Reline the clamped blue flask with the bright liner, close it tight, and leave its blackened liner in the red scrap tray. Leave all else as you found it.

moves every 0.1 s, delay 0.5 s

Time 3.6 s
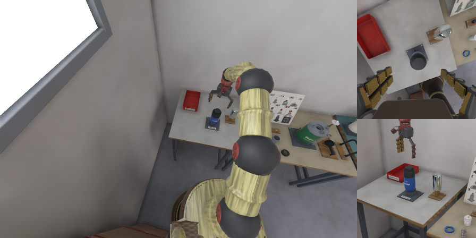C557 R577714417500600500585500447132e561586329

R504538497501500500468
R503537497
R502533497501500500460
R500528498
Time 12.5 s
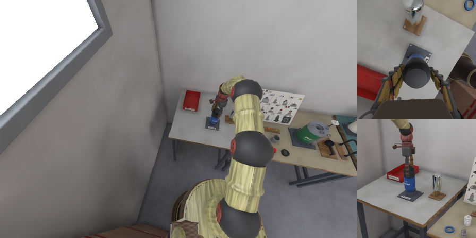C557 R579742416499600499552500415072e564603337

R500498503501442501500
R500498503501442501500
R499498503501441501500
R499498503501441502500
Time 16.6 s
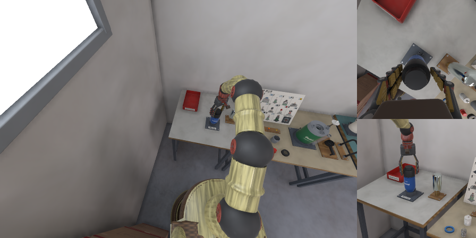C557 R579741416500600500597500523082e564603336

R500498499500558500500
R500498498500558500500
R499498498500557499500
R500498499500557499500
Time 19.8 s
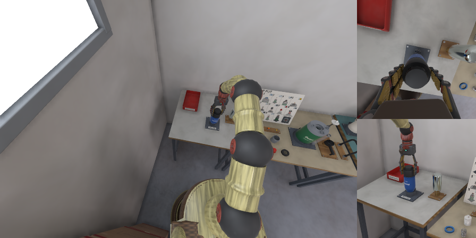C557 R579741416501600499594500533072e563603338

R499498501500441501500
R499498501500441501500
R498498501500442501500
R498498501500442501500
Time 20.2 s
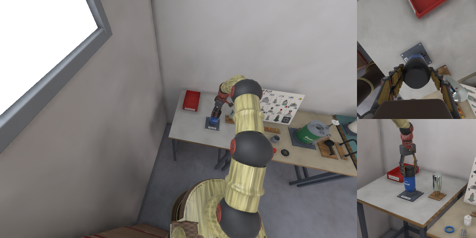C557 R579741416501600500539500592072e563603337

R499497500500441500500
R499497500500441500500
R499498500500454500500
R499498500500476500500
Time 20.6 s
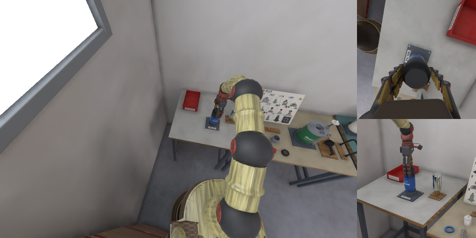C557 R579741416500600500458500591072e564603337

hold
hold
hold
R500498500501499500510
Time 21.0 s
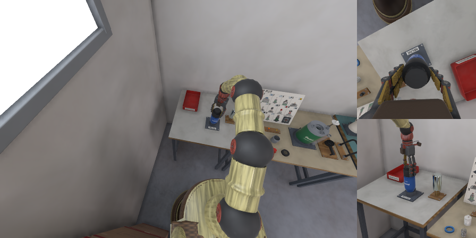C557 R579741416500600500411500545072e564602337

hold
hold
R500498500500500500500
hold
R499498498
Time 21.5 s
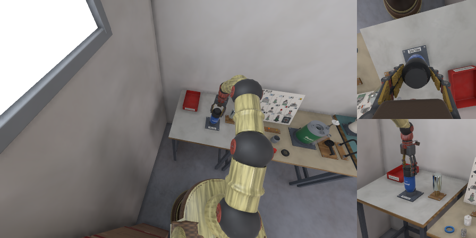C557 R579741416500600500408500539072e564602337

R499498498500512500500
R499498498500534500500
R500498498500551500500
R500498499501557500500
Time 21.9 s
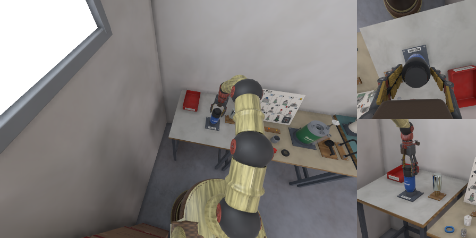C557 R579741416500600500408500539082e564602336

R500498499500558500500
R500498499500558499500
R500498499500558499500
R499498499500557500500
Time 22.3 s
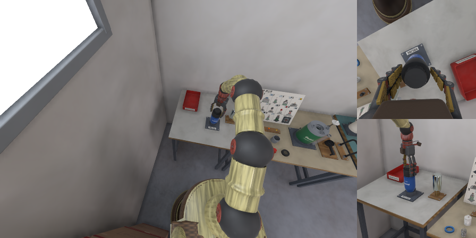C557 R579741416500600500432500573082e564602336

R500498498500557500500
R500498499500558499500
R500498499500558499500
R499498499500557500500
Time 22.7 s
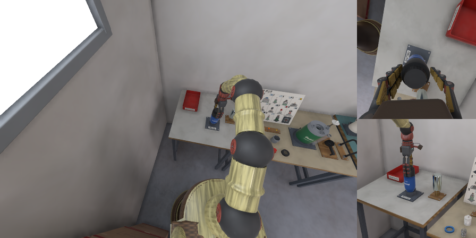C557 R579741416500600500509500600082e563602336

R500498498500557500500
R500498498500557500500
R500498499500558500500
R500499499500558499500
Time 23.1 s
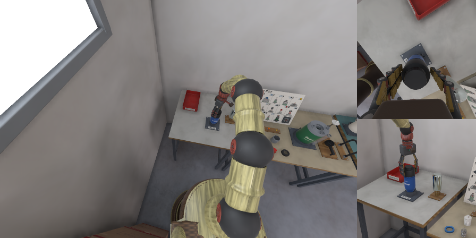C557 R579741416500600500580500561082e563602336

R500499499500557499500
R499498498500557500500
R500498498501558500500
R500498498500558500500
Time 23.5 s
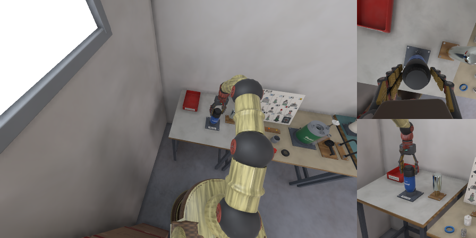C557 R579741416500600500598500482082e564602336

R500498499500557500500
R500498500500557500500
R500498499500557499500
R499498498500558499500
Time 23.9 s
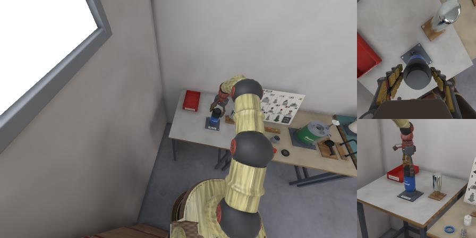C557 R579741416500600500544500410082e564602336

R499498498500558500500
R499498498500557500500
R500498499500557500478
R500498500501557499500
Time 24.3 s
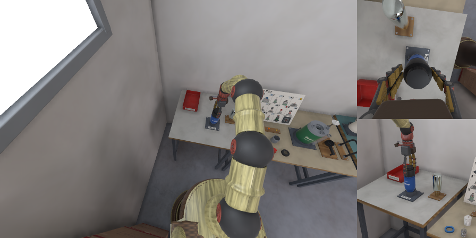C557 R579741416500600500473500404082e564602336

R500499499500545499500
R499498499500523500500
hold
R500498499
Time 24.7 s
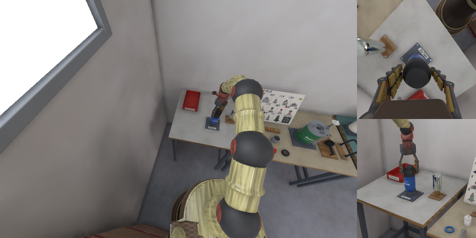C557 R579741416500600500406500465082e564602336

R500498499500488500500
R500497499500468500500
R500497499501452500500
R500496499501447501500
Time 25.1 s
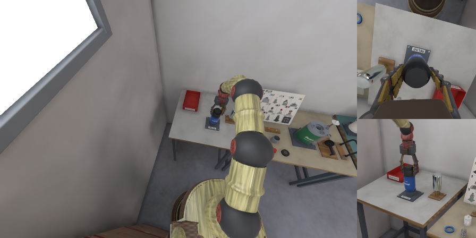C557 R579741416500600500400500495073e564602336

R501496499500446501500
R501495499500446500500
R501495500500446500500
R501495500500446501500
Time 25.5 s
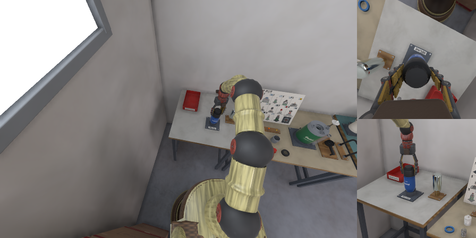C557 R579741416500600500414500448073e564602336

R502495500500446501500
R502495501500447500500
R502495501500447499500
R502495502500446500500
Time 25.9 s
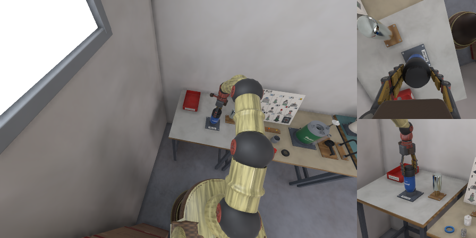C557 R579741416500600500466501406073e564601336

R502495502500446500500
R501495502500446500500
R501495502501446499500
R501495503501446500500
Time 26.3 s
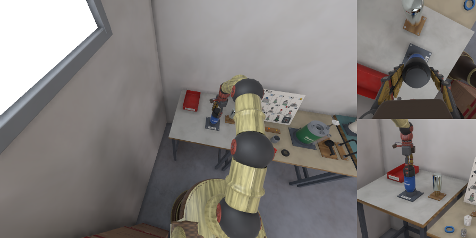C557 R579740416500600500541501409073e564601336

R501495503501446500500
R500495503501447500500
R500495503502447501500
R499495503501446501500
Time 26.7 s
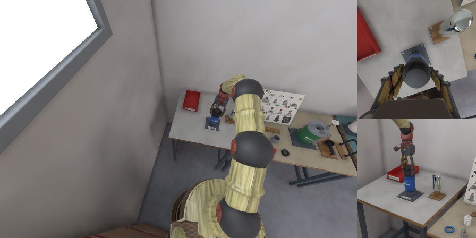C557 R579740416500600499597500474073e564602336

R499495503501446501500
R499495502501446501500
R499495502501446501500
R499495502500446501500
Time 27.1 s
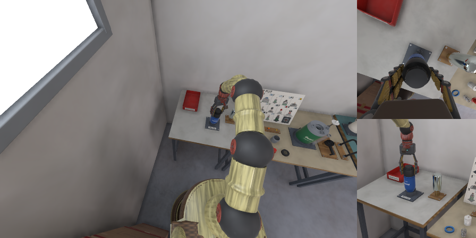C557 R579740416500600499587500549073e563602337

R498495502500447501500
R498495501500447501500
R498495501500458501500
R498497500500478500500
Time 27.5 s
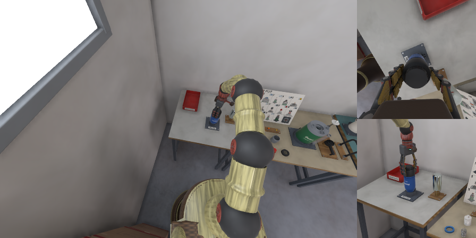C557 R579740416501600500528500596073e563601336

R499498498500494500500
R500498498
hold
R500492499500503500500
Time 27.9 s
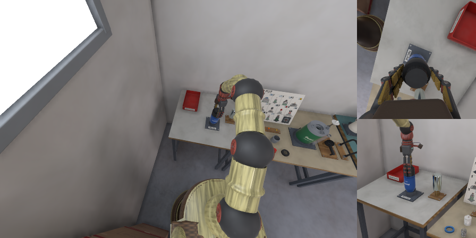C557 R579739416500600500463500593072e563601336

R500481499500507500500
R497470499500511500500
R492464497500514500500
R479470498500516500500
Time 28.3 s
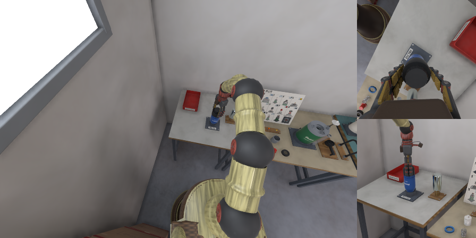C557 R579739416500600500462500592072e564601336

R462483499500517500500
R448498498499516500500
R443505499499516500500
R446513499500517500500
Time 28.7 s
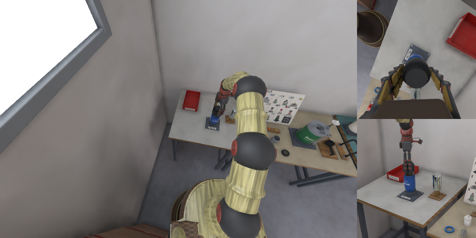C557 R577728416500600501478499598072e562594333

R452522498500518500500
R462534497500518500500
R473544499501517501500
R482551499501516501500
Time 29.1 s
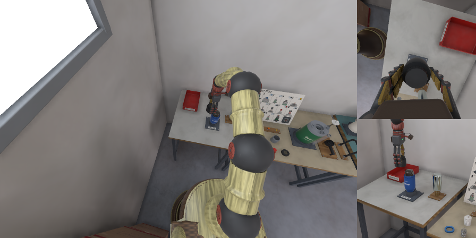C557 R557727416500600500502500600072e553591333

R489553500501516501500
R492553500501515500500
R494553499501514500500
R496548499502511500500
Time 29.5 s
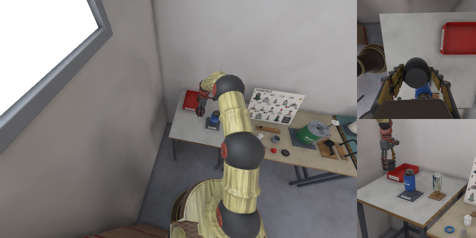C557 R543740416501600499525500597072e544600337

R498538499502507500500
R500528499
R501521499501501501500
R502515499
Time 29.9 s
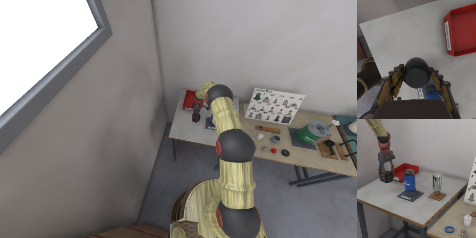C557 R538766416500600499547501588072e541618342

hold
hold
hold
R501501498500500500515
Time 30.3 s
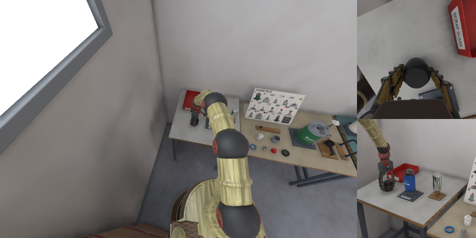C557 R537778416500600500551500586072e540629344

hold
hold
hold
R501498499
hold
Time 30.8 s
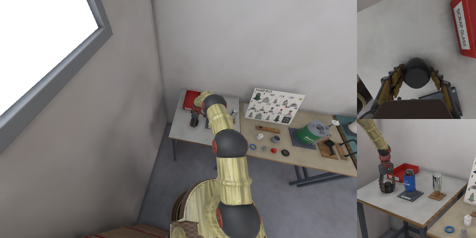C557 R537779417500600500551500586073e540631344

hold
hold
hold
hold
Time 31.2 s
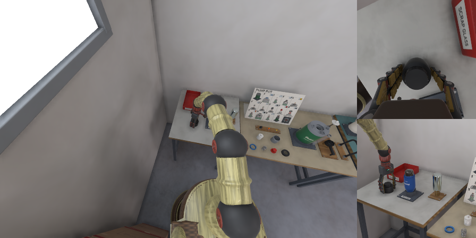C557 R537780416500600500551500586088e540631344

hold
hold
R501497498
R501496498
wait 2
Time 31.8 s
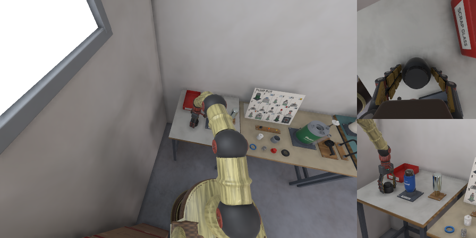C557 R537779416500600500551500586088e540631344

hold
R501485499502503502500
R501471499504507504500
R503454499507511507500
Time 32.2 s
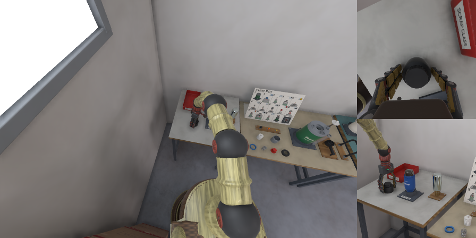C557 R537779416500600500551500586088e540630344

R505448496508513509500
R511444496509514509500
R517446495509514509500
R523448494509513509500
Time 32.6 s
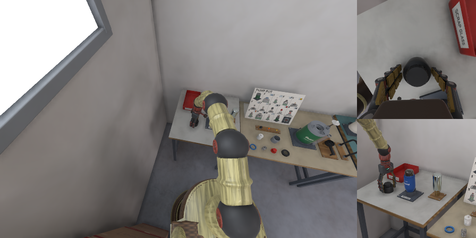C557 R537774416497600503555499583088e542624342

R526450494509513509500
R530456493509514509500
R535463491510514509503
R542471490510514508500
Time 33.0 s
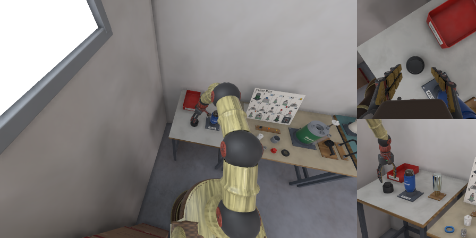C557 R542750415487597520573496569088e548602335

R546477489511514508500
R550484488511513507500
R551489487510513507500
R545491490509511505500
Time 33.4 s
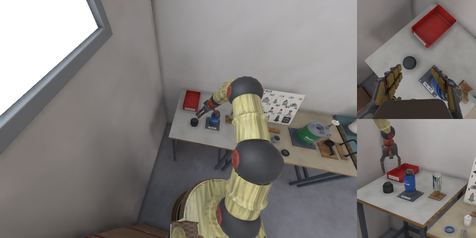C557 R553734413481592535584497554088e557588322

R534493492507508504500
R519496495504505502500
hold
hold
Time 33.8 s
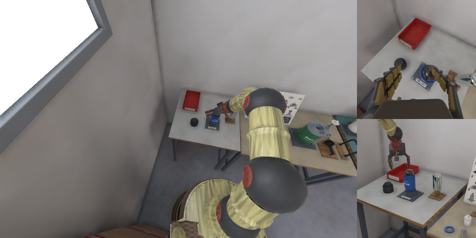C557 R573727408480583552593499537091e566589307

hold
hold
hold
R499498498
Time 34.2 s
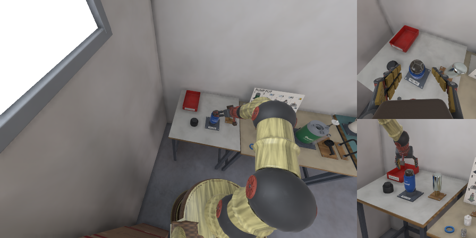C557 R583726407481579559596501529091e569592301

R498498498
hold
hold
hold
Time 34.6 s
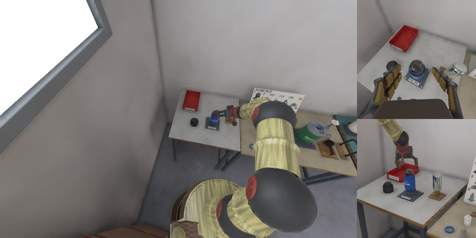C557 R583726406482579559596500529091e569592300

R498507505501500500493
R497516512501500500486
R496523515
R496522517500500499481
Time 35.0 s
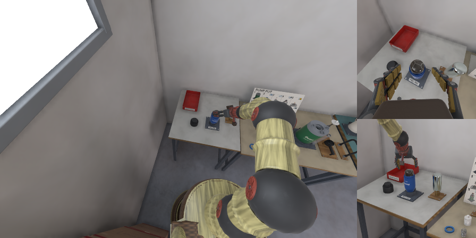C557 R582726406482579559596500529091e569591300

R495519514
R495514511
R497506505
hold
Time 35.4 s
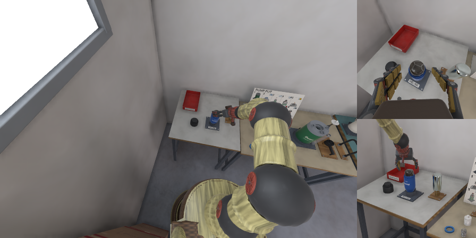C557 R581732411482578559596500529091e570598305

R500497499
R500499499500500500471
R500499499
hold
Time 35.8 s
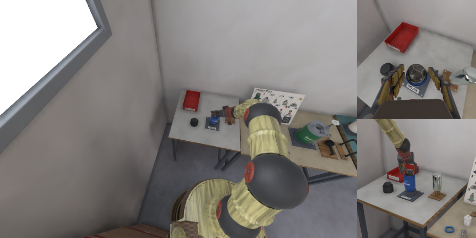C557 R580739415482579559596500529072e569604308

hold
hold
hold
hold
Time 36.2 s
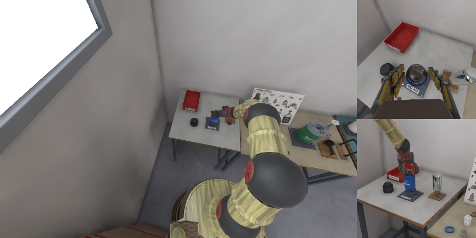C557 R580739416482579559596500529072e569604309

hold
hold
hold
R499485499
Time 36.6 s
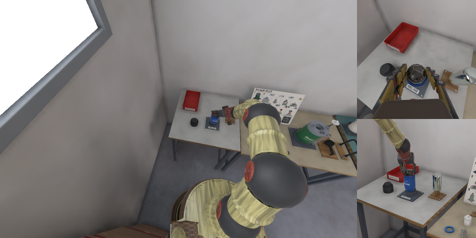C557 R580739415482579559596500529056e569604309

R499471499
R500458499
R500455497500500500500
R499453498
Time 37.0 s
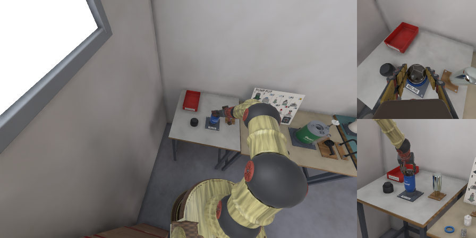C557 R580739415482579559596500529055e569604309

R499453499
R499453500
R497454504
R487463514500498500500
